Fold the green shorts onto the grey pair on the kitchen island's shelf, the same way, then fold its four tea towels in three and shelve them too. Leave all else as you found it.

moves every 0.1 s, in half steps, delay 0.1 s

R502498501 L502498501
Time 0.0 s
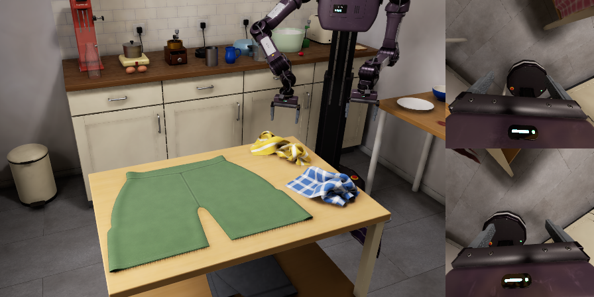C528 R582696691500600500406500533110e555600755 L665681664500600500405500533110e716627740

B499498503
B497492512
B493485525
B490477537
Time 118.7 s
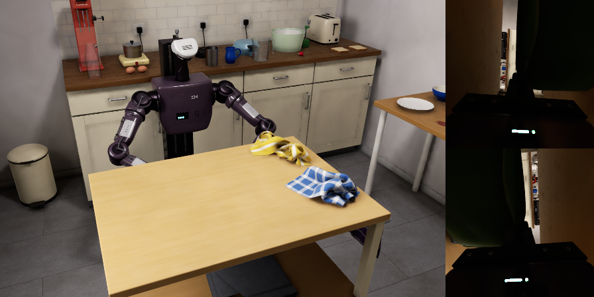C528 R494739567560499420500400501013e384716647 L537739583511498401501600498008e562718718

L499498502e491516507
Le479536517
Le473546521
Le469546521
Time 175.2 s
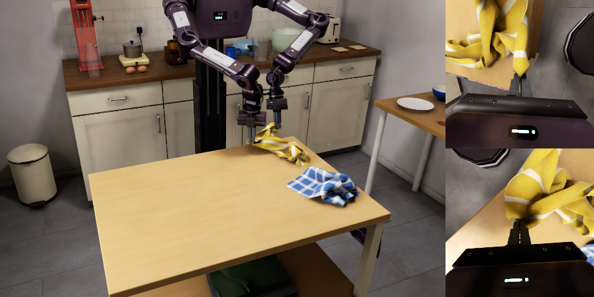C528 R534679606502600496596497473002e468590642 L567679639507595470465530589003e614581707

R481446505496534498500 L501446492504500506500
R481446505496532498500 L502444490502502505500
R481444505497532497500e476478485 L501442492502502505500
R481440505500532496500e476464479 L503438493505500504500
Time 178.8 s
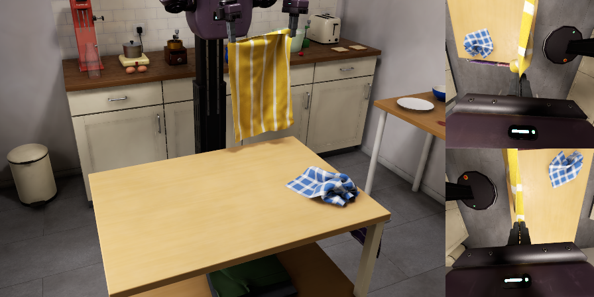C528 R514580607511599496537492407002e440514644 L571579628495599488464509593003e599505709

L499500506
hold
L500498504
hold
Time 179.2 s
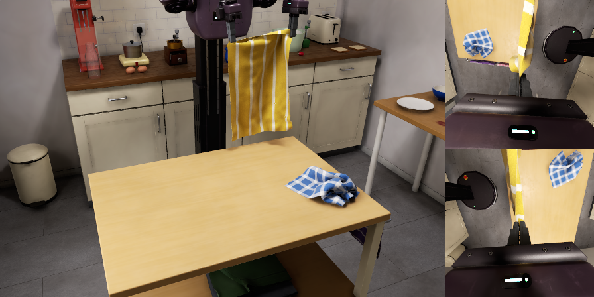C528 R514580607511599496537492407002e440514644 L571579629495599488464509593003e599505709

hold
hold
hold
hold
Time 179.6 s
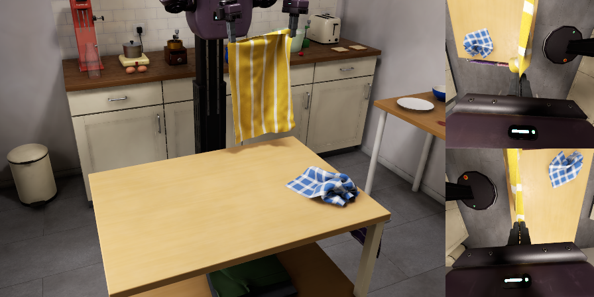C528 R514580607511599496537492407002e440514644 L572579629495599488464509593003e599505709

hold
hold
hold
hold
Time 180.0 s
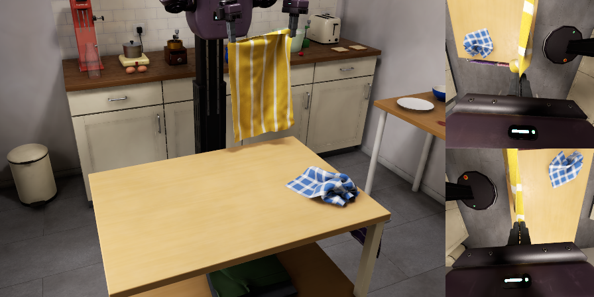C528 R514580607511599496537492407002e440514644 L571579629495599488464509593003e599505709

hold
hold
hold
hold
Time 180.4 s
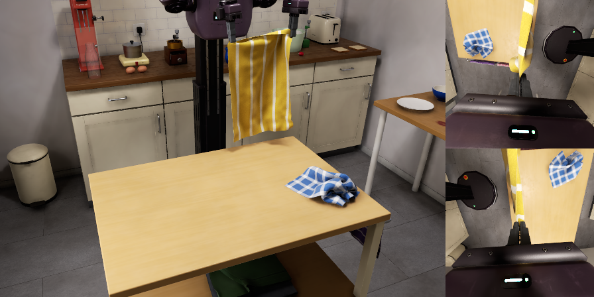C528 R514580607511599496537492407002e440514644 L571579629495599488464509593003e599505709

hold
hold
hold
hold
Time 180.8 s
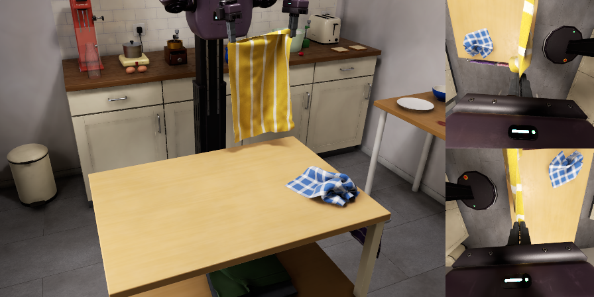C528 R514580607511599496537492407002e440514644 L571579629495599488464509593003e599505709

hold
hold
hold
hold
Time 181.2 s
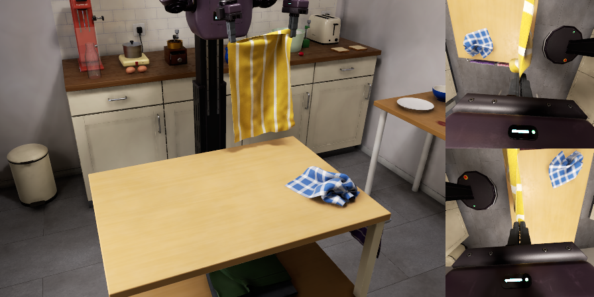C528 R514580607511599496537492407002e440514644 L571579629495599488464509593003e599505709

hold
hold
hold
hold
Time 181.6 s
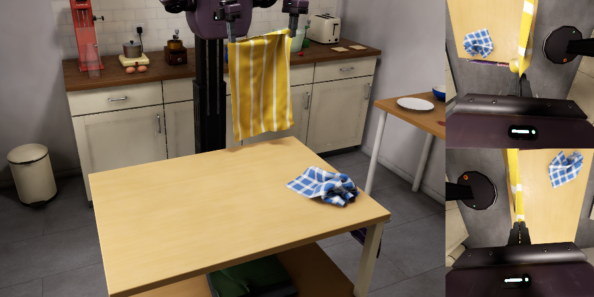C528 R514580607511599496537492407002e440514644 L571579629495599488464509593003e599505709

hold
hold
hold
hold
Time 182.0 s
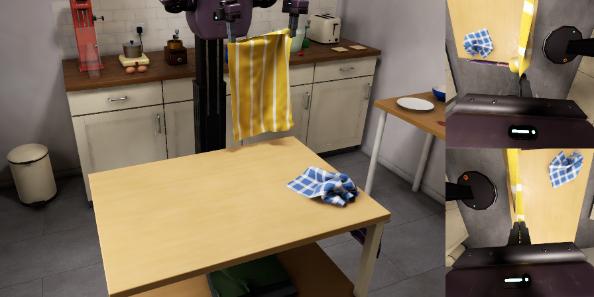C528 R514580607511599496537492407002e440514644 L571579629495599488464509593003e599505709

hold
hold
hold
B501499500
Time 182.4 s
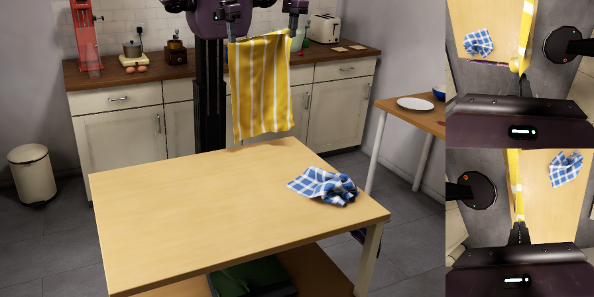C528 R514580607511599496537492407002e440514644 L571579629495599488464509593003e599505709

B504493500
B508484500
B514473500
B519464500
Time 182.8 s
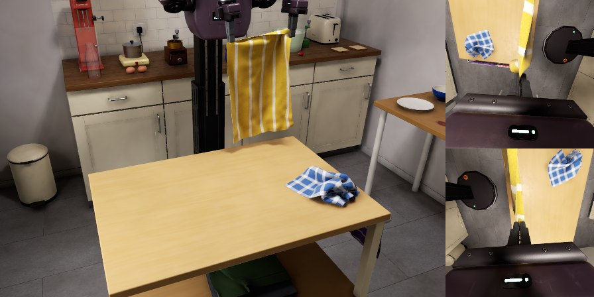C528 R511579602511599495537491408002e435514638 L568579624495599488463509593003e594505703

B524456500
B527450500
B529446501
B530444501
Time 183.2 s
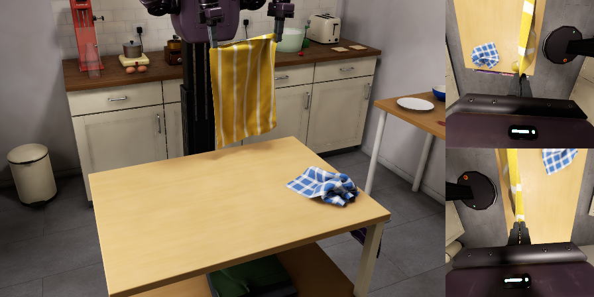C528 R493580582511599496537492407002e419514619 L551580604495599489464509593003e578505684

B530443501
B529445501
B527449500
B524454500
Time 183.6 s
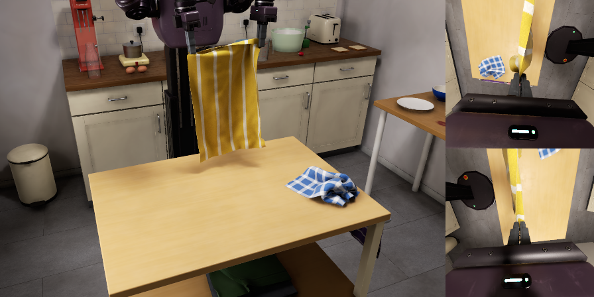C528 R473580559512599496537492408002e402514598 L531579581495599489463509593003e561505664

B521461500
B517469500
B511479500
B506489501
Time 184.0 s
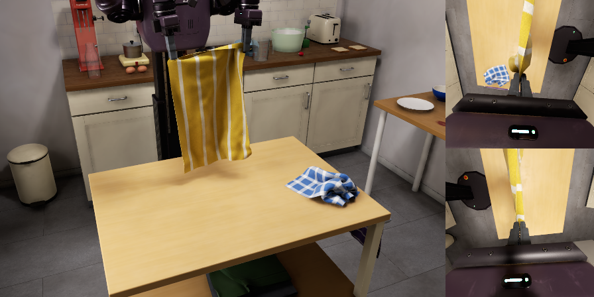C528 R464580548512599496537492408002e391513586 L522580570496599489463509593003e551505652

hold
hold
hold
hold
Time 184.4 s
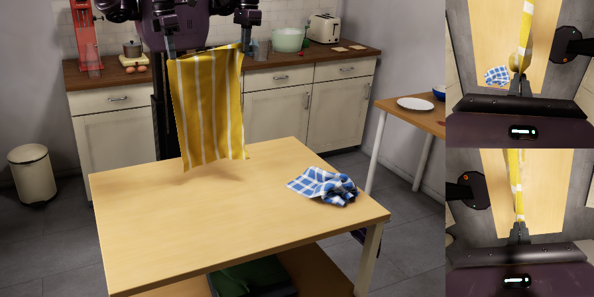C528 R466579549511599495538491408002e391513585 L523579572495599488463509592003e550505652

hold
hold
hold
hold
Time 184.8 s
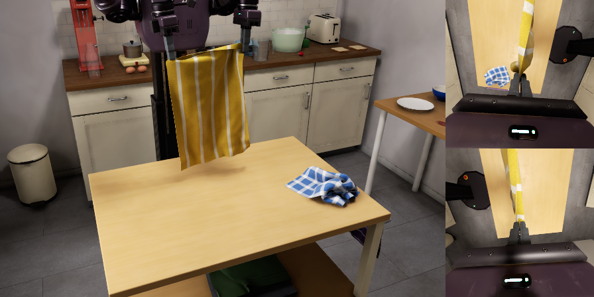C528 R465580548511599496537492408002e391514585 L522580570495599489463509593003e550505651

hold
L502498505
hold
hold
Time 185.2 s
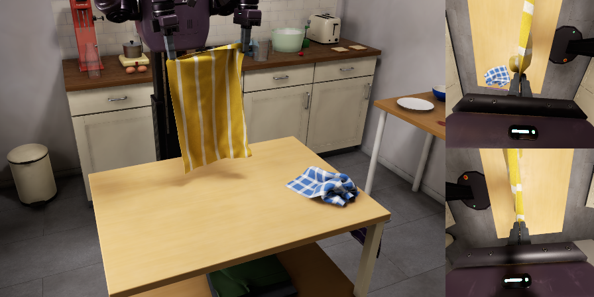C528 R465580549511599496537492408002e391514585 L523579571495599488463509592003e550505651

R506502487498500499500e517494501 L504502486498500499500
R514502469494500498500e525490502 L513502471494500498500
R523504451493500497500e535502494 L523504453492500499500
R531506439491500496500 L531506439490500498500
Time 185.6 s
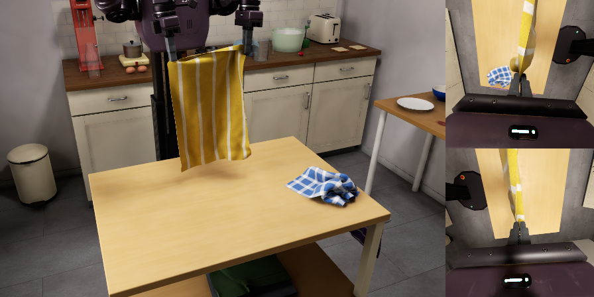C528 R469581540513599492538488408002e395513585 L526580562496599484463513592003e548506648

R531506433489500495500 L533508434491500496500
R532506431487502494500 L531506433488500497500
R529506434487502494500 L529506434488500497500
R530504437489500495500 L530504437488500497500
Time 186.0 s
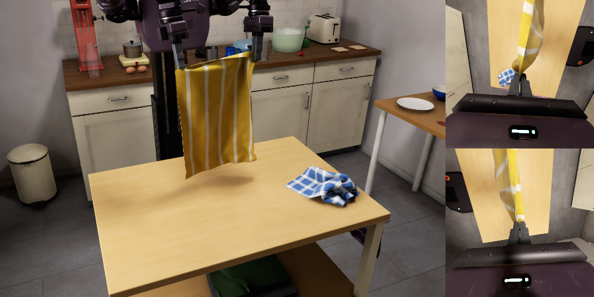C528 R476582524517597484537479409002e404516583 L534582547499597477464521591003e544510641

R531506435487500494500 L528506436486502496500
R531512435487500494500 L530512437487502494500
R527524442489500495500 L527526442491500496500
R522538455 L522540455494500499500
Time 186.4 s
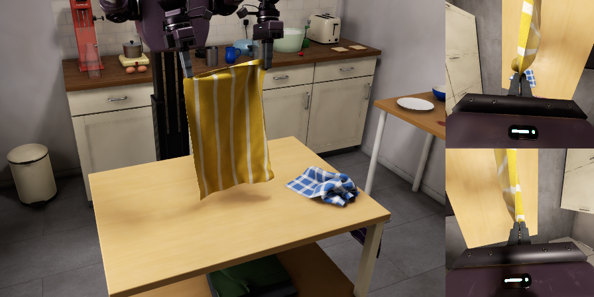C528 R482586512520596478536472411002e415521581 L539586534501596470465528589003e539517632

R509554484498502499500 L508554486497500501500
R496562518503502499500 L495562517502500501500
R484560541503500499500e467518486 L484560541
R478558550502500501500e465514489 L480556550502500501500
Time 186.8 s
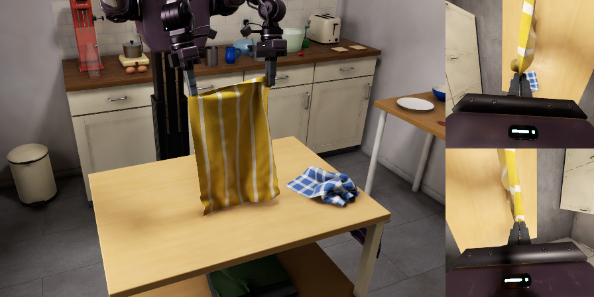C528 R482600513519596478536473411002e412526579 L539601536500596471465527590003e544522632

R478554551502500501500 L479552552
R479554552504500502500 L481554553504500502500
R479552552504500502500 L481554553
R479552552504500502500 L479552552504500502500
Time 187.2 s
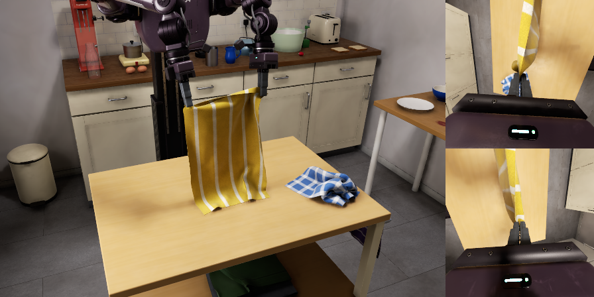C528 R478611523519596480536475410002e403529577 L535611546500596473465525590003e552525637

R479548554 L479548554
R477546558504500502500 L478546556504500502500
R476546559 L479544558
R477546558504500502500e479516498 L479544558504500502500
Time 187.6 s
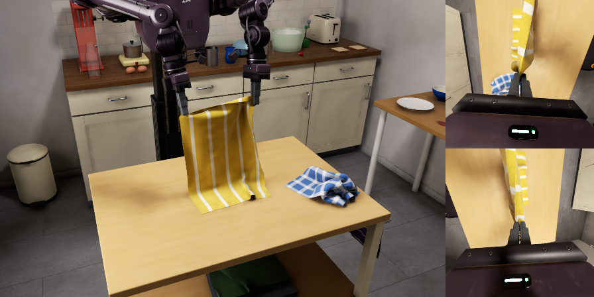C528 R474622535518597482536477410002e395533576 L530622557499597475465523591003e558528641

R477546558504500502500e484516497 L479546558504500502500
R478544556504500502500e484518497 L479546558504500502500
R477544558504500500500e484520497 L477544558504500502500
R476542559504500500500 L476542559504500502500
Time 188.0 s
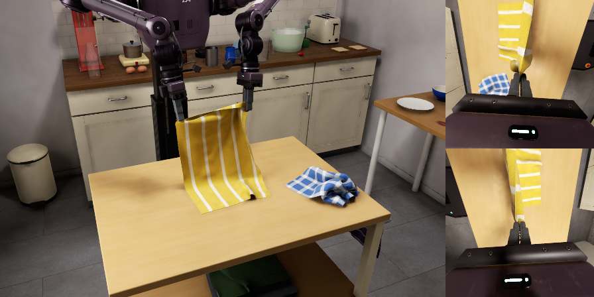C528 R469632547517597485536480409002e390536575 L526632570498597477464520591003e562532643

R475540561504500502500 L477540562504500502500
R475536563504500502500 L477536564504500502500e508514506
R474534565506500502500 L476534566506500502500e507512505
R473530567507500503500 L473528567507500503500e506514502
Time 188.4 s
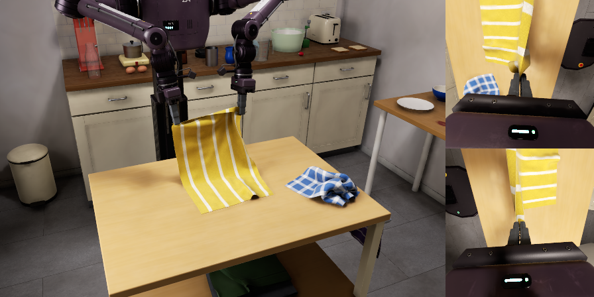C528 R463641561516598488536483408002e385541576 L520641583496598481464517592003e565535646

R474526569509500504500 L472526569509500504500e509522504
R473522571511500505500 L473522571511500505500e514532508
R471518570511500505500 L473520571511500505500e515530511
R471516570509500504500 L473516571509500504500
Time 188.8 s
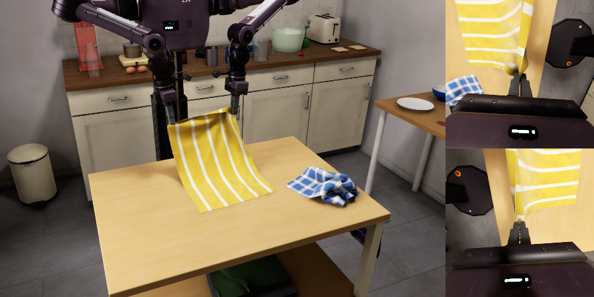C528 R457646576513599496537491408002e383543576 L514646598493599488463509593003e569540648

R471518572509500504500e496508500 L473516573509500504500
R471518570511500505500 L474516569510500502500
R478514556509500504500 L478514556510500502500
R485510539506500502500 L484510541507500503500
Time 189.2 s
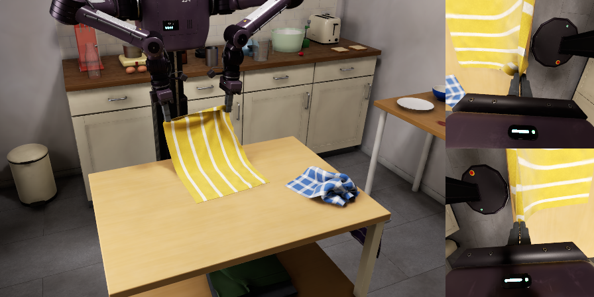C528 R452650590510599502537498407002e381545576 L509650613491599495463502593003e570543649

R492504523 L492504523
hold
hold
hold
hold
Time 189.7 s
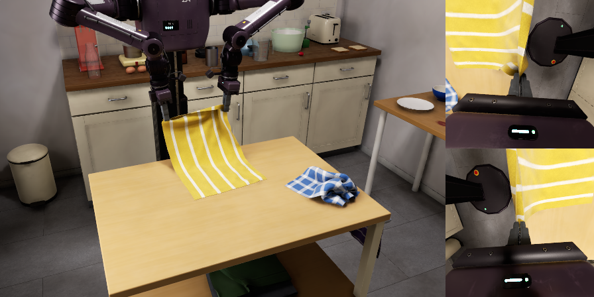C528 R451650593510599503537500407002e381546576 L508650615490599496463500593003e570544650

hold
R497500501 L498498499
hold
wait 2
R499498502
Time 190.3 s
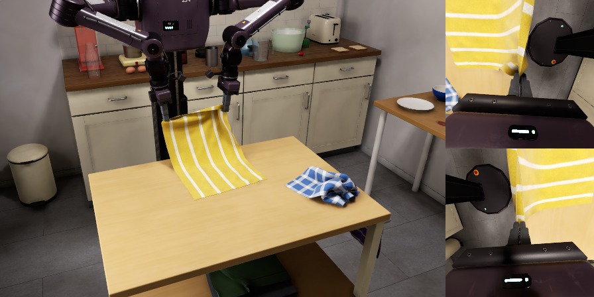C528 R451651593510599503537500407002e381546576 L508650615490599496463500593003e570544649

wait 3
R499496506502502501500 L500498504502500494500
R500494511 L502498510505500489500
R500492515503500499500 L503498512507502483500
R501490518 L503498514511502481500
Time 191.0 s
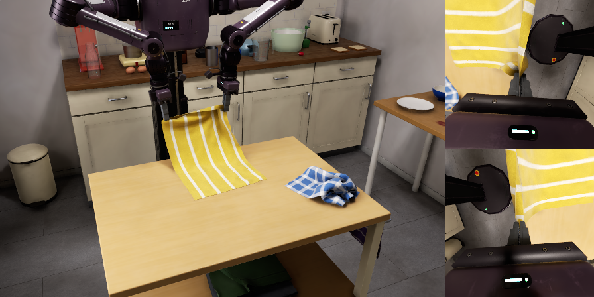C528 R451650594509599504537501407002e380546576 L508650616496600499463499593003e567543645

R503490519504500500500 L503496514512500477500
R502490520504500500500 L504496515512500477500e452488451
R502490520504500500500 L506496516512502477500
R502490520 L506496516512502477500
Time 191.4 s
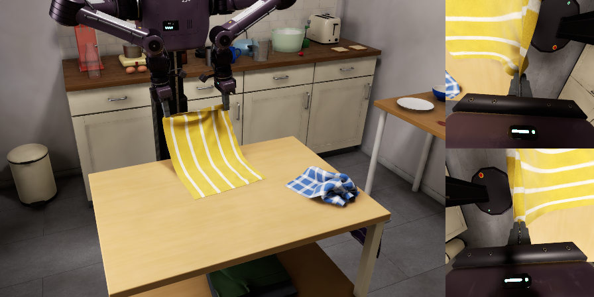C528 R451648598510599507537503407002e381546576 L509650619515598509464497593003e556541634

R502490520503500499500 L504496517512500477500e445488456
R502490520503502497500 L505496518511500479500e432478460
R502490516504502500500 L505496513508502482500e446482470
R502492512 L502496510506502487500e459488480
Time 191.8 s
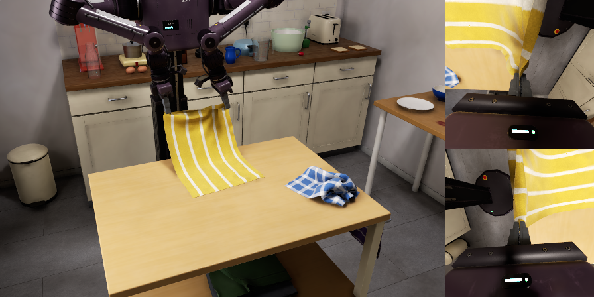C528 R452646602511599510536505407002e380545576 L510649622530594517464495593003e544538626

L502498505503500493500
hold
hold
L501498503
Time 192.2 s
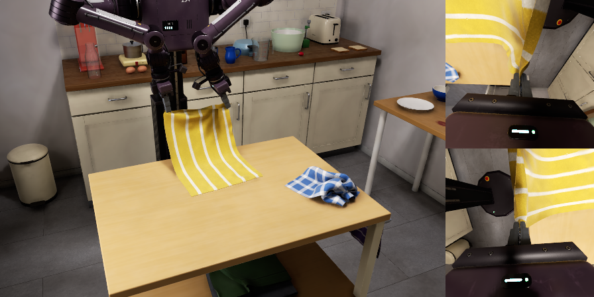C528 R452645602511599510536506407002e381545576 L511649622534592518464495593003e541537624

hold
hold
hold
R501508498502500501500 L503508499
